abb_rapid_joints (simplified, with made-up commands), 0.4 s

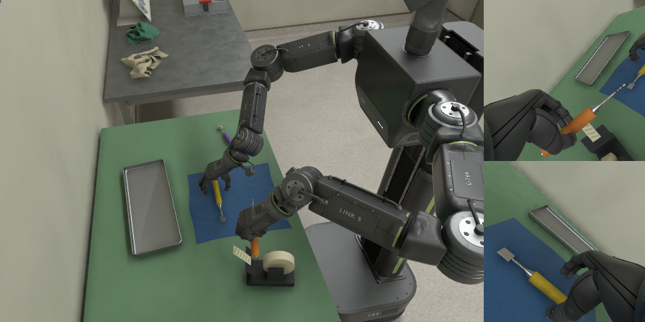R joints 74 20 -103 87 32 -64 88, 576 -22 31, 6 0 -100, 100 0 6, 52, tips 13 7 105, 20 71 106, 6 71 106, -8 34 55, -18 33 49. L joints 87 70 -90 117 62 -60 45, 519 271 194, 0 0 -100, -99 15 0, 14, tips 12 -24 104, 19 -49 106, 5 -50 105, -8 -35 47, -18 -35 42. Torso joints 726. Base. Camera 621 750 912, -12 -70 -70, -98 18 -2
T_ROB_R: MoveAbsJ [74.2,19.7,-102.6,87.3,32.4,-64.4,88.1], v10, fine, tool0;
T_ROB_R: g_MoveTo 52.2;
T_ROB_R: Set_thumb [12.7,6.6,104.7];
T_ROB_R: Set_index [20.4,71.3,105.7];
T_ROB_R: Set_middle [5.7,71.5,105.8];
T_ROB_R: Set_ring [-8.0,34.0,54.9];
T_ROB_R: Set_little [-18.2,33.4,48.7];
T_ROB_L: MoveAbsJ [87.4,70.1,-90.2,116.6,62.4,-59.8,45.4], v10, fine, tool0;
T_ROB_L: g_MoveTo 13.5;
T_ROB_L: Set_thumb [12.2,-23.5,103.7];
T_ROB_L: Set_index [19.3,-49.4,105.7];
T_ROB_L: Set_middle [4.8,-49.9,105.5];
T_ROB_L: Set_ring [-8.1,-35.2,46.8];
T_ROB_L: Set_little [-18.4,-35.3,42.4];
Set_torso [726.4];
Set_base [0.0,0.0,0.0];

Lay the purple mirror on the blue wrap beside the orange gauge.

T_ROB_R: MoveAbsJ [80.7,34.2,-101.9,104.0,36.5,-64.9,82.7], v200, fine, tool0;
T_ROB_R: g_MoveTo 52.7;
T_ROB_R: Set_thumb [12.8,6.4,103.9];
T_ROB_R: Set_index [20.4,71.5,105.7];
T_ROB_R: Set_middle [5.7,71.6,105.8];
T_ROB_R: Set_ring [-8.0,33.9,54.2];
T_ROB_R: Set_little [-18.1,33.4,49.4];
T_ROB_L: MoveAbsJ [84.3,54.2,-90.1,117.7,50.3,-68.6,65.6], v300, fine, tool0;
T_ROB_L: g_MoveTo 0.1;
T_ROB_L: Set_thumb [12.9,-34.9,100.4];
T_ROB_L: Set_index [18.3,-42.8,103.6];
T_ROB_L: Set_middle [4.6,-44.4,103.3];
T_ROB_L: Set_ring [-8.2,-34.4,47.4];
T_ROB_L: Set_little [-18.2,-35.3,42.4];
Set_torso [724.6];
Set_base [-0.2,-0.2,0.0];
